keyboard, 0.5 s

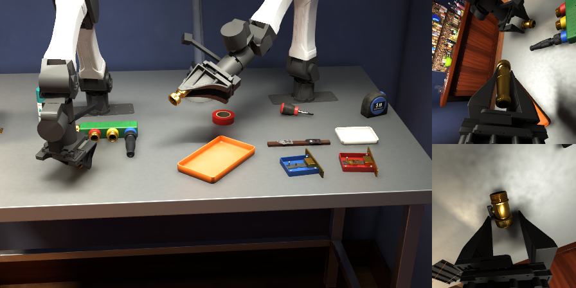R -317 859 1517, 3 100 7, 94 0 -33, 56. L -69 708 1617, -63 41 -66, -3 84 55, 24. Camera 873, 1 47 88, 100 -2 0

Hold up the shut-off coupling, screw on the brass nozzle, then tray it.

R> r2 x35 L> x10
